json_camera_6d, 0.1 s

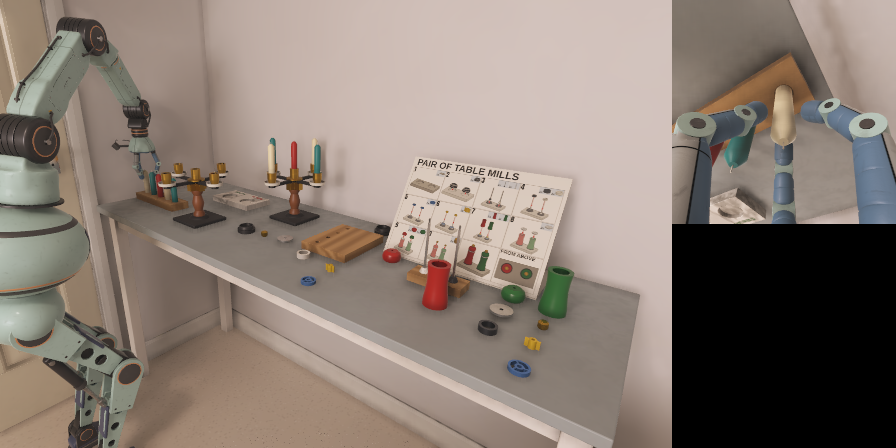R -760 -198 1624, -2 94 34, 15 -33 93, 34, tips 0 -25 147, 22 13 147, -22 13 147. Base. Camera 475, 3 -94 -33
{"arm": {"position": [-0.760, -0.198, 1.624], "rotation": [-0.988, -0.072, 0.139, 0.155, -0.329, 0.931], "gripper": 0.034, "thumb": [0.000, -0.025, 0.147], "index": [0.022, 0.013, 0.147], "middle": [-0.022, 0.013, 0.147]}, "base": [0.000, 0.000, 0.000]}

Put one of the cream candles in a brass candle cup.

{"arm": {"position": [-0.760, -0.198, 1.624], "rotation": [-0.988, -0.072, 0.139, 0.155, -0.329, 0.931], "gripper": 0.034, "thumb": [0.000, -0.025, 0.147], "index": [0.022, 0.013, 0.147], "middle": [-0.022, 0.013, 0.147]}, "base": [0.000, 0.000, 0.000]}
